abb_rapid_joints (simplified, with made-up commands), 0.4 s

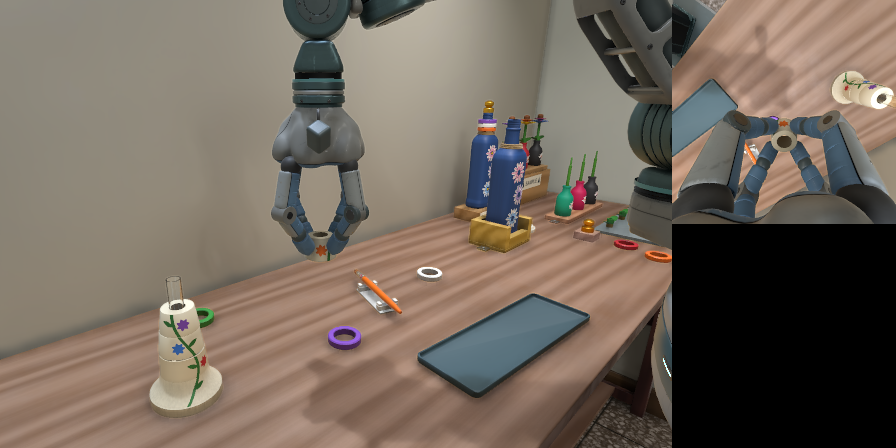R joints 52 -85 34 77 0 69 44, 543 120 202, 0 0 -100, 98 -19 0, 28, tips 0 -23 157, 24 0 157, 0 24 157, -24 0 157. Torso joints 576. Base. Camera 260 538 379, 50 -81 -30, -85 -53 0
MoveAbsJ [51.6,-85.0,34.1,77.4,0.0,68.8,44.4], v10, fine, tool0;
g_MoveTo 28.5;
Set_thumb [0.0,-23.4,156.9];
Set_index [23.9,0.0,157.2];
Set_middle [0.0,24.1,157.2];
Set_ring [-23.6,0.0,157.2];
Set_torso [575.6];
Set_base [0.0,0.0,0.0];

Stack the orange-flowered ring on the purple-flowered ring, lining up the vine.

MoveAbsJ [31.7,-65.6,44.3,58.1,-0.8,77.5,63.9], v300, fine, tool0;
g_MoveTo 14.0;
Set_thumb [0.0,-12.6,152.0];
Set_index [6.0,0.0,148.9];
Set_middle [0.0,6.2,148.9];
Set_ring [-6.0,0.0,148.8];
Set_base [0.2,0.0,0.0];
